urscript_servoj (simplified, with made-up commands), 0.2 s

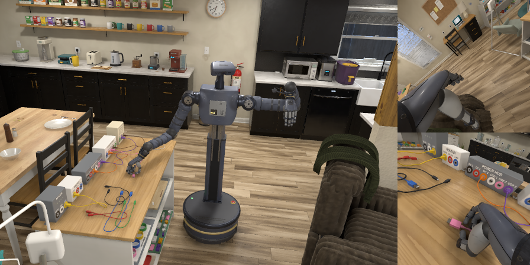R joints 0 22 21 88 0 -60 65, 488 -550 0, 35 10 -93, 28 -96 0, 7, tips 17 31 106, 18 63 108, 6 43 75, -10 40 66, -22 39 60. L joints 8 88 34 111 91 -95 20, 410 452 472, 0 0 -100, -100 0 0, 96, tips 15 12 123, 21 -106 124, 4 -106 125, -13 -107 122, -28 -104 102. Torso joints 802. Base. Camera 2273 87 1198, -90 -9 -42, -12 99 4
right: servoj([0.0051, 0.3921, 0.3707, 1.5383, -0.0025, -1.0446, 1.1341])
right: rq_move(236)
right: set_thumb([0.017, 0.031, 0.106])
right: set_index([0.018, 0.063, 0.108])
right: set_middle([0.006, 0.043, 0.075])
right: set_ring([-0.010, 0.040, 0.066])
right: set_little([-0.022, 0.039, 0.060])
left: servoj([0.1397, 1.5419, 0.5953, 1.9397, 1.5796, -1.6629, 0.3540])
left: rq_move(0)
left: set_thumb([0.015, 0.012, 0.123])
left: set_index([0.021, -0.106, 0.124])
left: set_middle([0.004, -0.106, 0.125])
left: set_ring([-0.013, -0.107, 0.122])
left: set_little([-0.028, -0.104, 0.102])
set_torso([0.802])
set_base([0.000, 0.000, 0.0000])

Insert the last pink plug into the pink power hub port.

right: servoj([0.0102, 0.3901, 0.3675, 1.5228, -0.0081, -1.0317, 1.1358])
right: set_thumb([0.017, 0.030, 0.107])
right: set_index([0.017, 0.063, 0.108])
right: set_ring([-0.011, 0.041, 0.066])
right: set_little([-0.021, 0.039, 0.059])
set_base([0.000, 0.000, -0.0001])
